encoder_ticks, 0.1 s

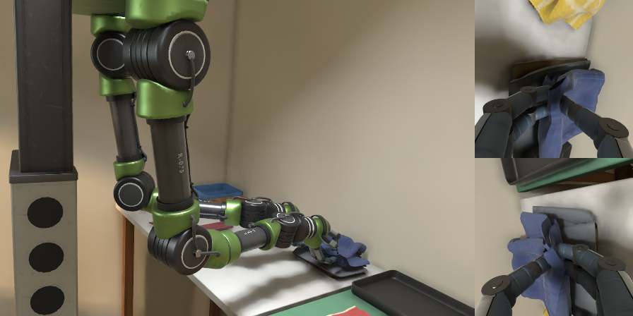R joints -20 2 87 -76 -13 -101, 654 -58 867, 70 12 -70, -70 -6 -71, 2, tips 0 -8 144, 12 11 146, -12 11 146. L joints -27 2 86 -84 -33 -92, 640 65 867, 71 5 -70, 70 10 71, 2, tips 0 10 144, 12 -9 145, -12 -9 146. Torso joints 655. Base. Camera -145 -981 1376, 44 88 -20, 90 -44 6
1821,2067,3035,1184,1901,900,2,0,-8,144,12,11,146,-12,11,146,1745,2070,3029,1089,1676,1001,2,0,10,144,12,-9,145,-12,-9,146,655,0,0,2048

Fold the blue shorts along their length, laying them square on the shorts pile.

1817,2058,3031,1093,1900,992,0,0,17,129,12,-8,136,-12,-10,136,1743,2062,3025,1064,1675,1028,0,0,-14,131,12,9,137,-12,10,136,655,0,0,2048
